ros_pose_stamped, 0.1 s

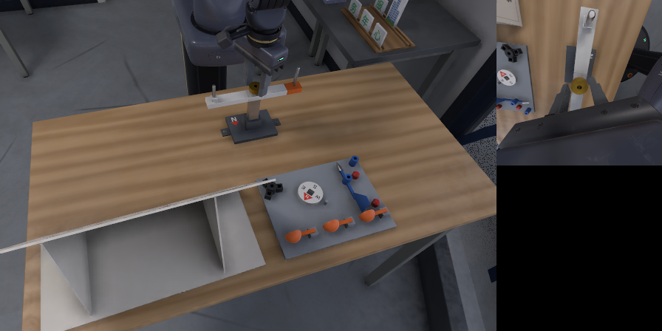R 367 3 149, 0 -2 -100, -91 -41 1, 38. Base. Camera 909 -227 665, -53 23 -82, 31 95 7
pose: {position: {x: 0.3674, y: 0.0035, z: 0.1493}, orientation: {x: 0.840, y: -0.542, z: 0.005, w: 0.009}}
gripper: {position: 0.0384}
base: {forward: 0.0000, left: 0.0000, turn_left: 0.000}

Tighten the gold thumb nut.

pose: {position: {x: 0.3679, y: 0.0039, z: 0.1490}, orientation: {x: 0.941, y: -0.339, z: 0.001, w: 0.011}}
base: {forward: 0.0001, left: 0.0000, turn_left: 0.000}
